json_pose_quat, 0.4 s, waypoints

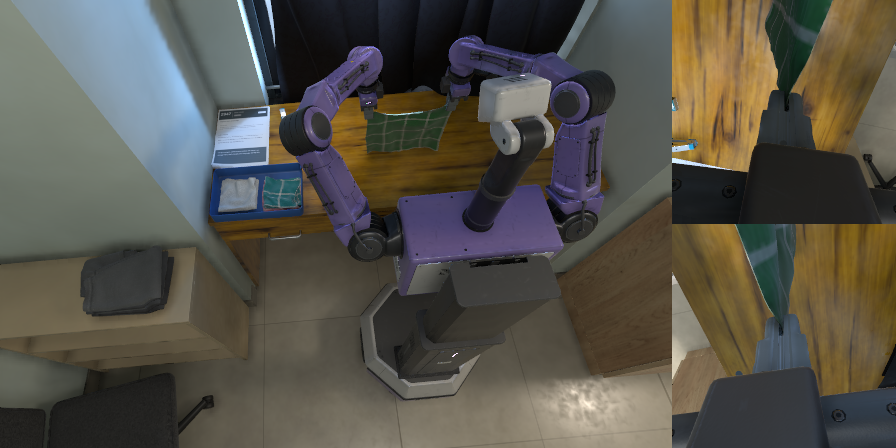R 524 -75 271, 8 -3 -100, 100 0 8, 2. L 522 183 270, 8 -9 -99, -100 0 -8, 2. Base. Camera -342 318 1179, 47 0 -88, -8 -100 -4
{"right": {"position": [0.524, -0.075, 0.271], "rotation": [0.041, 0.708, 0.705, 0.018], "gripper": 0.002}, "left": {"position": [0.522, 0.183, 0.270], "rotation": [0.004, 0.705, -0.706, 0.059], "gripper": 0.002}, "base": [0.000, 0.000, 0.000]}

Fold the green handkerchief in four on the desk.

{"right": {"position": [0.402, -0.076, 0.163], "rotation": [0.099, 0.704, 0.699, 0.070], "gripper": 0.000}, "left": {"position": [0.400, 0.184, 0.163], "rotation": [-0.051, 0.698, -0.705, 0.115], "gripper": 0.000}}
